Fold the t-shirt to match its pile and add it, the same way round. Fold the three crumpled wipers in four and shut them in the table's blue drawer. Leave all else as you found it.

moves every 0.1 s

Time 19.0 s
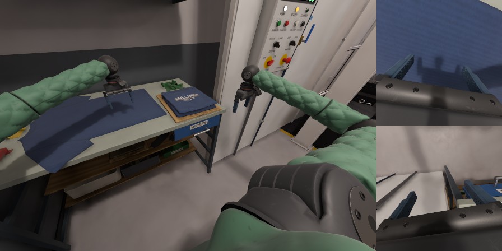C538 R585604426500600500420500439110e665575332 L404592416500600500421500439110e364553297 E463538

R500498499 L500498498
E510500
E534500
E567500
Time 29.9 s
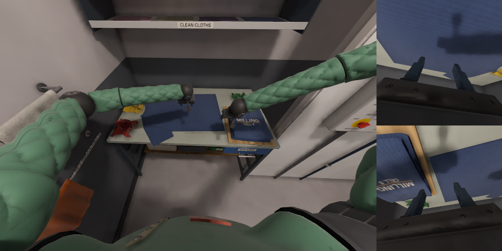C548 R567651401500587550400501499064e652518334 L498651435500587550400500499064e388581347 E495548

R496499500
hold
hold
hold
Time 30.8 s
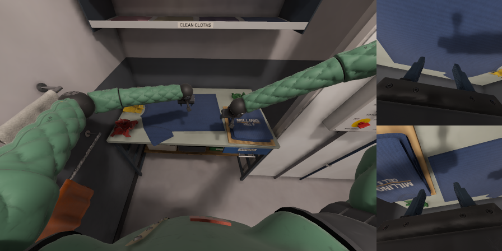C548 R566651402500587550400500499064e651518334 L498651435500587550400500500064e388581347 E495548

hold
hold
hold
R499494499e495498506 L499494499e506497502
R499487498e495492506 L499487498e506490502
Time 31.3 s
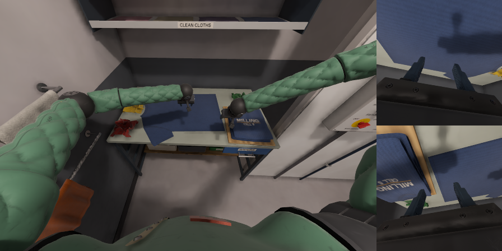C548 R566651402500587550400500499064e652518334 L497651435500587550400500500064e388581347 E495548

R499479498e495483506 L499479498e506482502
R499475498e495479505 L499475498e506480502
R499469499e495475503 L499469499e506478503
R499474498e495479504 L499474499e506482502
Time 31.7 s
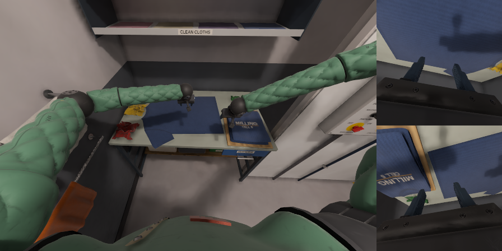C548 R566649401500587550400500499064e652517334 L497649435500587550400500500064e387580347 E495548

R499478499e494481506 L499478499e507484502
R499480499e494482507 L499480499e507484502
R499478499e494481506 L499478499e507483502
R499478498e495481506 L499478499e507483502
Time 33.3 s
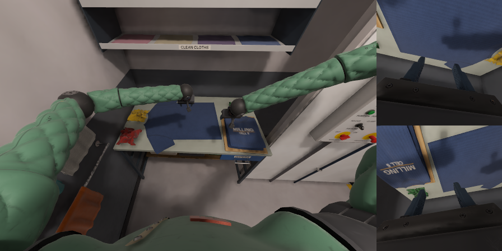C548 R566651401500587550400500499064e652518334 L497651435500587550400500500064e388581347 E495548

R506497498
R508497496501501501500
R510496496501502501500e503500497
R512495495e502499497
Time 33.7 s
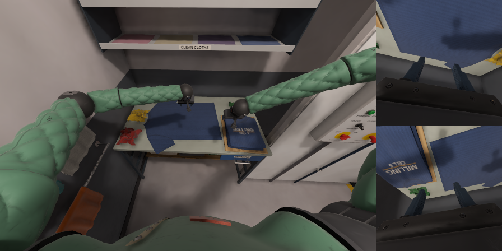C548 R570650400500586551400499501064e655519331 L497651435500587550400500500064e387581347 E495548

R514494495501502500500e506500494
R516495494502503500500e508502493
R518495493502503501500e508502491
R519495492502504501500e509502490
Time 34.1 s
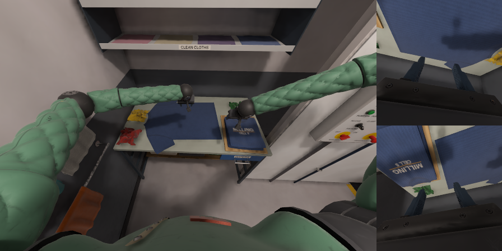C548 R576649399501585553400498505064e661519325 L497651435500587550400500500064e387581347 E495548

R520495490502504501500e512503487
R520494489502504502500e513504485
R521494489502504502500e514504483
R522495487503504502500e515506481
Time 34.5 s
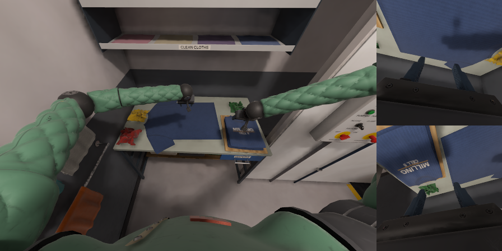C548 R585647395502583555401495510064e669520315 L497651435500587550400500500064e387581347 E495548

R521495486503505502500e515507481
R520496485503505503500e515508480
R519496484503505503500e516509478
R518497482502505504500e516511476
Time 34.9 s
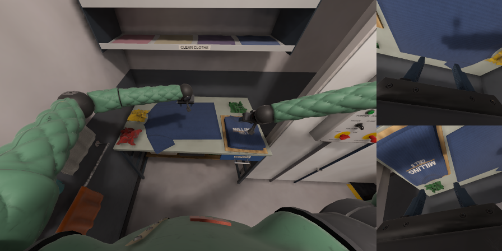C548 R594646389502581558402490517064e677524303 L497651435500587550400500500064e387581347 E495548

R517497481503505504500e515513475
R515498480503505504500e516513474
R513498479503505505500e514517473
R510498479503505506500e513518473
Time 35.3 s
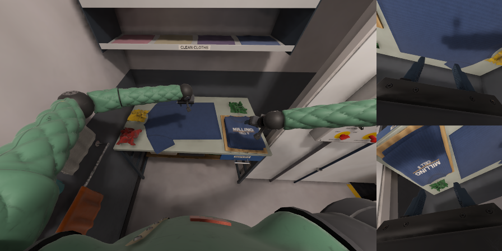C548 R600646382501579561404483523064e686531288 L497651435500587550400500500064e387581347 E495548

R507500478504505506500e513519473
R505499478504505506500e511521473
R502500478504505507500e510522473
R499500477504505507500
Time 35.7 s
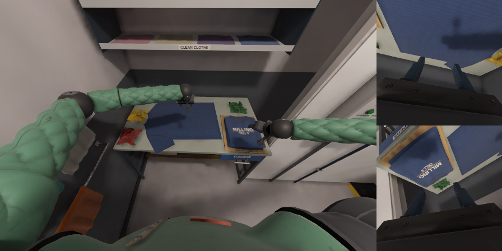C548 R602646374498576565408473529064e692542273 L497651436500587550400500500064e387581348 E495548

R496499477504505508500
R493499477504505509500
R490498478505505509500
R486497479505504509500e501524479
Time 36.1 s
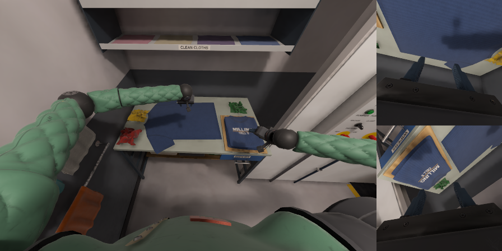C548 R599647365494571570415460534064e696561255 L497651436500587550400500500064e387581348 E495548

R482497480504504510500e499524483
R484499483505504508500e498527484
R493506484505503499500e497530486
R500512486504502491500e494537488
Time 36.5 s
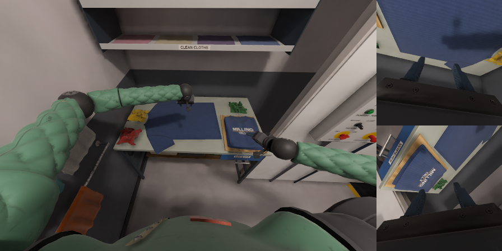C548 R594648359492566575420451535064e695573246 L497651436500587550400500500064e387581348 E495548

R501515487504502488500
R498520486502501488500
R495528484498500488500e484557487
R492532484495499488500e482557489
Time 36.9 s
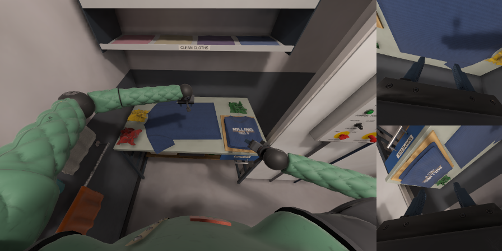C548 R594657354505565576413465535064e691592240 L497651436500587550400500500064e387581348 E495548

R487534483494498488500e479556492
R482532484493496489500e478551496
R476531484493495490500
R473528484493494490500
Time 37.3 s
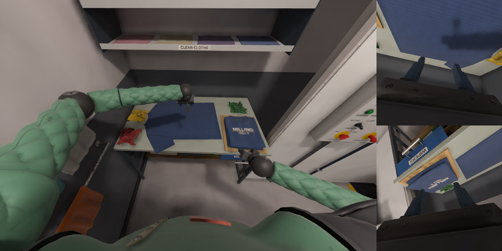C548 R587671347512570570407483533064e682613237 L497651436500587550400500500064e387581348 E495548

R470525485493494492500
R467523486493494495500
R464522485493494497500e472542500
R462519485494494499500e471539499
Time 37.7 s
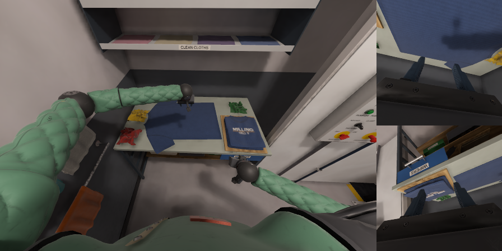C548 R576681342513575565404493527064e672630237 L497651436500587550400500500064e388581348 E495548

R461517485494493499500e472536501
R462514487495493499500e473532504
R462513488495493499500e473531505
R463510489495493499500e473528506
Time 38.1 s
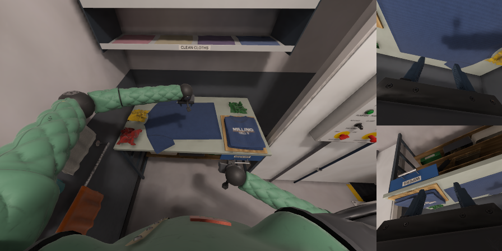C548 R558689336507580559401497516064e661644237 L497651436500587550400500500064e388581348 E495548

R464509488495493499500e474526506
R465506489496493500500e475524507
R466505489497493500500e476522507
R467503490497493499500e476520508
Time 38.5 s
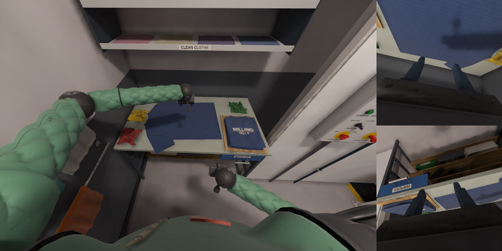C548 R544692332502584555400499506064e651654238 L497651436500587550400500500064e388581348 E495548

R470502492497494499500e477518508
R472502492497494500500e479516507
R475502492498495500500
R477500493499495500500
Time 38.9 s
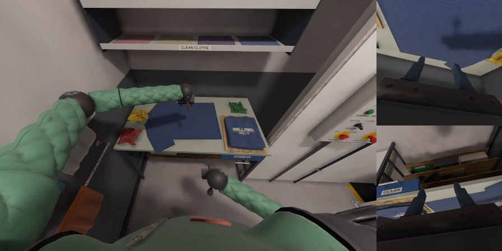C548 R534693329499585552400500499064e642661239 L498651436500587550400500500064e388581348 E495548

R480499494499496500500
R483499494499496500500
R486499495499497500500
R489499496499497500500
